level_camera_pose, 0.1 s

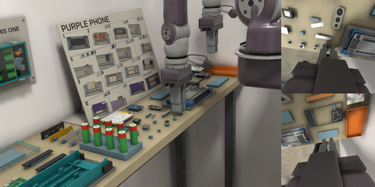R 246 267 1288, 0 100 -1, 56 0 83, 12. L 86 368 980, 0 100 0, 55 0 84, 15. Base. Camera 394, -2 31 95, 100 7 0
R562567572500600499556500583012 L521592495500600500555500584015 B500500500

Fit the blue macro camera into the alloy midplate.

L521593495500600501555500584015
